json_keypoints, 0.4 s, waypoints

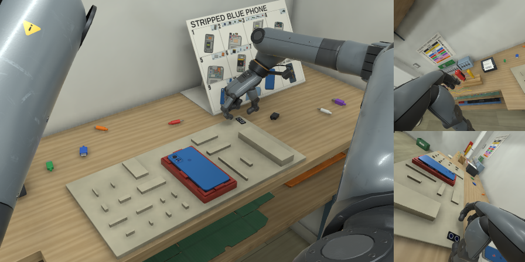R 465 -590 34, 0 0 -100, 70 71 0, 31, tips 17 14 109, 27 79 110, 6 44 75, -13 40 67. L 517 193 407, 0 0 -100, -100 0 0, 96, tips 17 13 122, 29 -106 123, 6 -107 125, -18 -107 121. Base. Camera 125 413 662, 36 -76 -55, -90 -43 1
{"right": {"points": [464.4, -589.6, 153.5, 446.8, -608.0, 33.5, 482.6, -571.6, 33.5], "thumb": [17.2, 14.0, 108.9], "index": [26.9, 79.0, 110.2], "middle": [5.6, 44.1, 75.2], "ring": [-13.1, 40.5, 66.9]}, "left": {"points": [517.0, 193.2, 527.0, 459.0, 193.3, 407.0, 575.0, 193.3, 407.0], "thumb": [16.9, 12.6, 122.0], "index": [29.1, -106.0, 123.5], "middle": [5.6, -106.9, 124.6], "ring": [-18.0, -107.0, 121.0]}, "base": [0.0, 0.0, 0.000]}

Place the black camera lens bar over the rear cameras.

{"right": {"points": [463.1, -596.5, 141.0, 445.7, -616.0, 21.0, 481.9, -579.2, 20.9], "thumb": [17.1, 13.3, 108.3], "index": [27.0, 79.1, 110.1], "middle": [5.6, 44.1, 75.4], "ring": [-13.1, 39.9, 66.8]}, "left": {"points": [516.6, 193.9, 527.0, 458.6, 193.8, 407.0, 574.6, 193.8, 407.0]}}
